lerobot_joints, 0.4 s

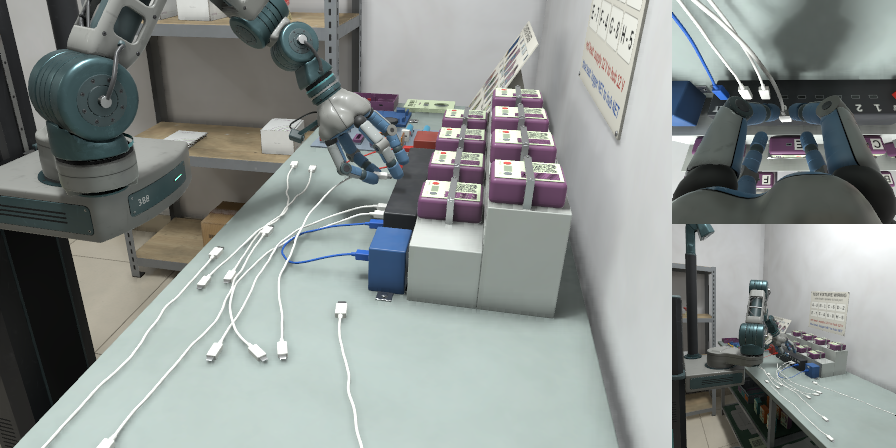R joints 44 -106 28 112 32 16 -1, 535 189 900, 59 3 -81, 54 73 42, 50, tips 0 -20 157, 21 0 157, 0 49 166, -49 0 166. Torso joints 576. Base. Camera 743 -795 1276, -26 86 -44, 96 28 -1
{"j1.pos": 44.1, "j2.pos": -106.2, "j3.pos": 28.2, "j4.pos": 112.4, "j5.pos": 31.8, "j6.pos": 16.5, "j7.pos": -0.5, "grip.pos": 31, "thumb_x.pos": 0.0, "thumb_y.pos": -19.8, "thumb_z.pos": 156.6, "index_x.pos": 20.9, "index_y.pos": 0.0, "index_z.pos": 156.6, "middle_x.pos": 0.0, "middle_y.pos": 49.2, "middle_z.pos": 166.4, "ring_x.pos": -49.0, "ring_y.pos": 0.0, "ring_z.pos": 166.2, "t1.pos": 576.1, "forward.pos": 0.0, "left.pos": 0.0, "turn_left.pos": 0.0}

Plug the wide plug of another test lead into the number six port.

{"j1.pos": 44.3, "j2.pos": -108.9, "j3.pos": 27.9, "j4.pos": 114.6, "j5.pos": 33.0, "j6.pos": 15.8, "j7.pos": 2.3, "grip.pos": 24, "thumb_x.pos": 0.0, "thumb_y.pos": -7.9, "thumb_z.pos": 151.4, "index_x.pos": -0.1, "index_y.pos": 0.0, "index_z.pos": 145.6, "middle_x.pos": 0.0, "middle_y.pos": 52.8, "middle_z.pos": 166.4, "ring_x.pos": -52.7, "ring_y.pos": 0.0, "ring_z.pos": 166.2, "t1.pos": 576.1, "forward.pos": -0.1, "left.pos": 0.0, "turn_left.pos": 0.0}
